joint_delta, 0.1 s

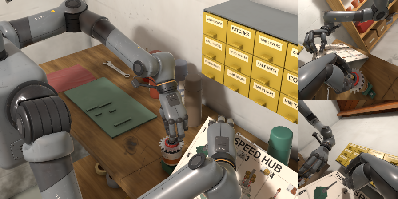R joints -11 22 41 120 109 -71 -56, 473 -358 1130, 62 55 -56, 40 39 83, 12, tips 17 32 124, 25 61 124, 6 61 124, -14 61 121. L joints 93 25 -87 94 110 -42 -28, 450 -195 1042, 1 1 -100, 26 97 1, 21, tips 17 -28 123, 25 -65 124, 6 -66 125, -13 -40 66. Torso joints 752. Base. Camera -139 -918 1780, 48 68 -54, 80 -60 -5

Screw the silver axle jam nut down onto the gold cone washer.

R501501500497500500499500t500500500i500500500m500499500r500500500 L584514403552475625667500t500500500i500500500m500500500r500500500 B500500500
